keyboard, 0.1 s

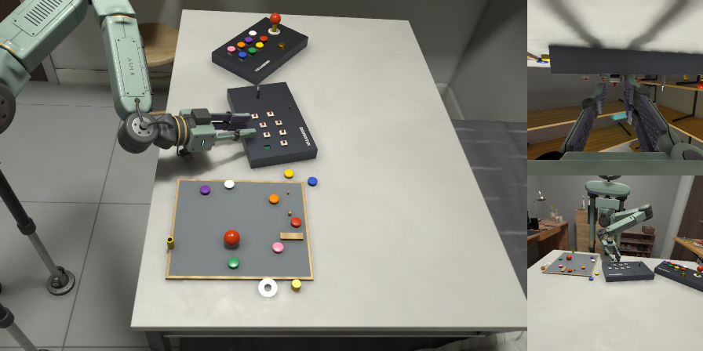R 6 729 762, 86 29 42, -44 0 90, 26. Camera 789, 5 76 65, 100 -7 0

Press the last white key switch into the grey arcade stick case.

> w1 j2
